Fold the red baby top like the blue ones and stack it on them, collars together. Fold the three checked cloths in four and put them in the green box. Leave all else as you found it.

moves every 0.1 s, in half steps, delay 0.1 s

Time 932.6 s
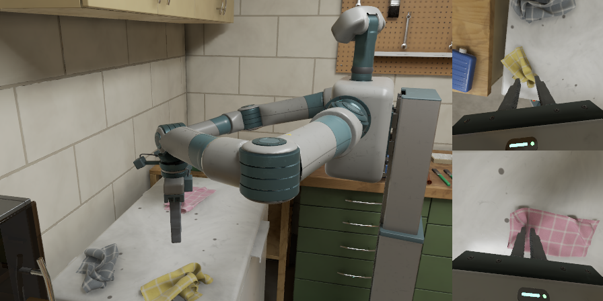C518 R456664589500600501541499591012e527586633 L469630468500600500490500599039e521556401

R498496490500500500512
R496496488
R496498486500500500510
R494498487
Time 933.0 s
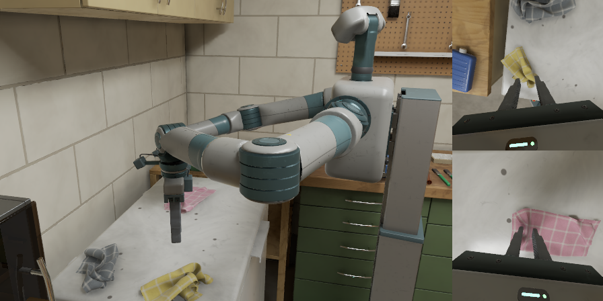C518 R455664587501600501541498591025e527585631 L469630468500600500490500599039e521556401

R494500489500500500507
R496500490
hold
R502500498
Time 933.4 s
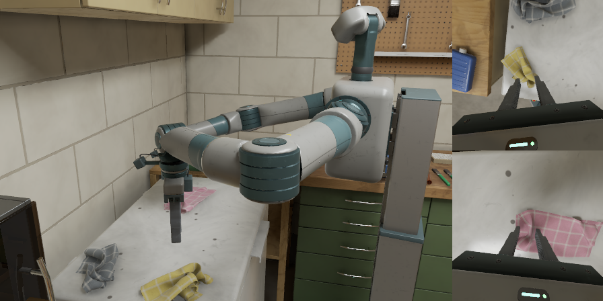C518 R454664585502600501540498591042e526585627 L469630468500600500490500599039e521556401

R502500500
R502502500
hold
hold
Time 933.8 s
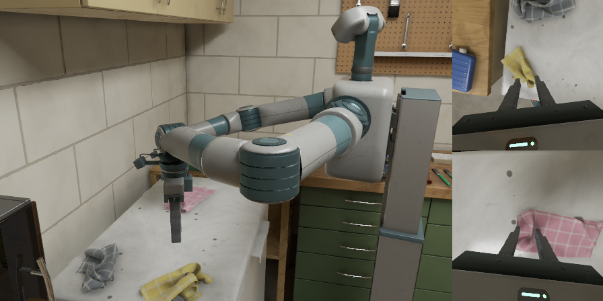C518 R453664585502600501541498591042e526585627 L469630468500600500490500599039e521556401

hold
R504500501
R505506503
R505512503
R505512503
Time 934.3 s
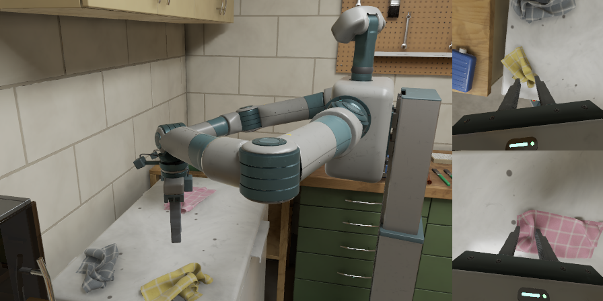C518 R453665585501600501541498591042e526586627 L469630468500600500490500599039e521556401

R504510501
R502508502
hold
R502506502
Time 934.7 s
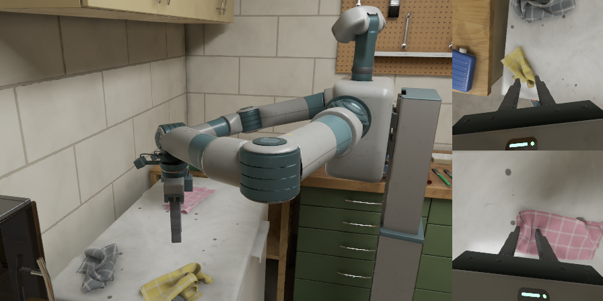C518 R454667585501600501541499591042e526587627 L469630468500600500490500599039e521556401

hold
R504506501502500500500
R504504501502500500493
R505504503
R505504505502500500490
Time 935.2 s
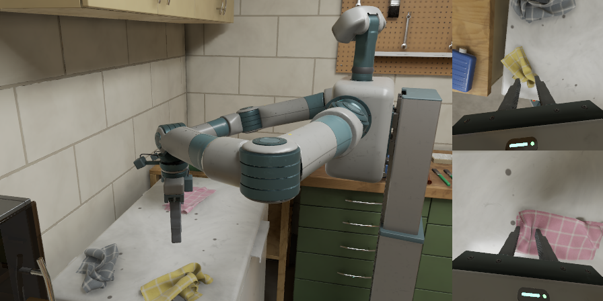C518 R454667585501600501541499591042e526587627 L469630468500600500490500599039e521556401

R506504509502500500493
R508504511502500500490
R508506511
R508504511500500500490
